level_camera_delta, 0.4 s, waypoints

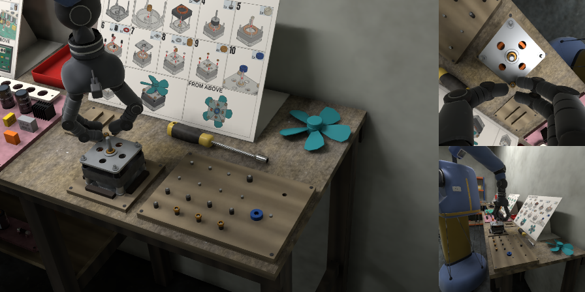R -271 704 961, 0 100 -1, -98 0 -20, 10, tips 0 -17 159, 15 16 161, -15 15 160. Camera 766, -5 62 79, 100 7 0

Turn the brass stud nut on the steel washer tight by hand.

R501499493500453500499t500501500i500500500m500500500
